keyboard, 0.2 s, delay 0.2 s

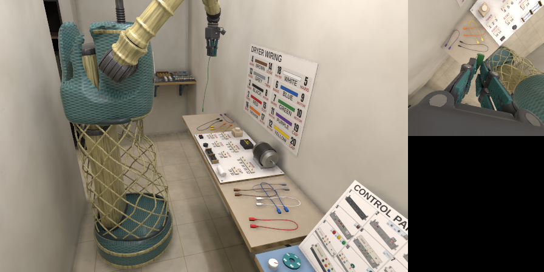R 56 246 1653, 0 100 0, -73 0 -69, 11. Base. Camera 1589, 2 45 90, 100 -3 0

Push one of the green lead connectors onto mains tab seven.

> a14 f5 s8 q1 x2
